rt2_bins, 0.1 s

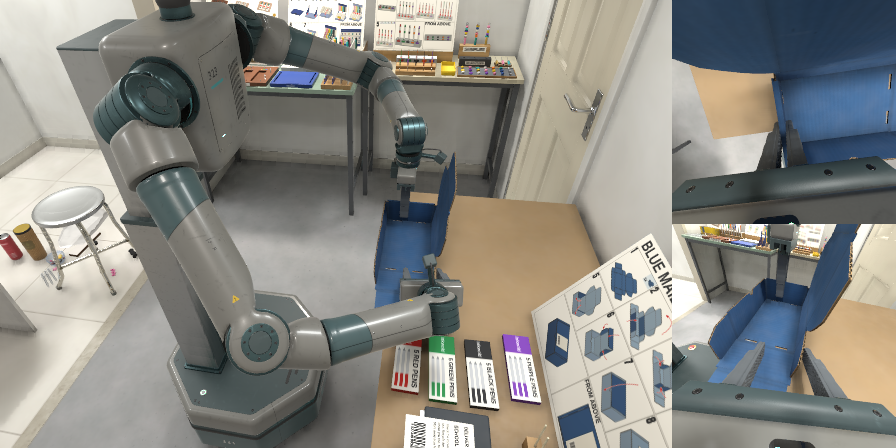R 588 -85 819, -10 86 -50, 99 12 0, 70. L 528 163 817, 0 0 -100, 0 -100 0, 9. Base. Camera 540 -838 1590, -16 75 -64, 98 18 -4

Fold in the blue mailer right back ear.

0 117 122 128 128 129 136 87 128 128 128 128 128 128 255 128 128 128
